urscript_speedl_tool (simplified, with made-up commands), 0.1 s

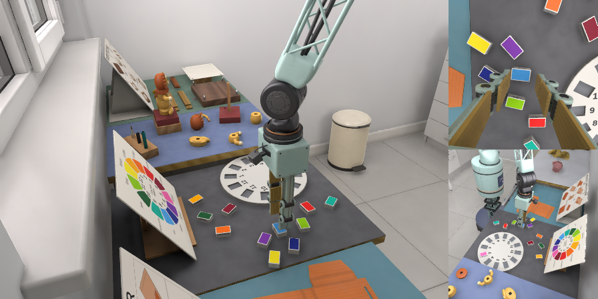R 116 601 678, 1 100 1, -26 -1 96, 49. Base. Camera 664, -3 50 86, 100 6 0

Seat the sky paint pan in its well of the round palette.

speedl(in_tool([0.001, -0.012, 0.031, 0.02, 0.01, -0.06]), a=5)
rq_move(184)
set_base([0.000, 0.000, 0.00])
